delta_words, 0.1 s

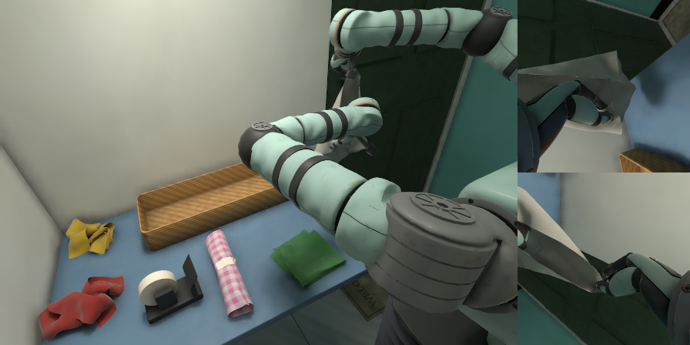R 252 217 798, 70 58 41, -60 16 78, 0, tips 14 41 102, 18 50 105, 4 42 104. L 200 417 742, -49 81 33, -52 4 -85, 0, tips 11 -35 105, 15 -45 106, 3 -43 106. Base. Camera 1370, -5 56 83, 100 8 0

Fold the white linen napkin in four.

R right 6 near 2 tipnear 1 ccw 2 tipleft 2t500505498i500494498m500499499 L left 19 up 7 near 3 tipnear 2 cw 5 tipright 2 open 1t503478489i502516493m501507496 B500500500
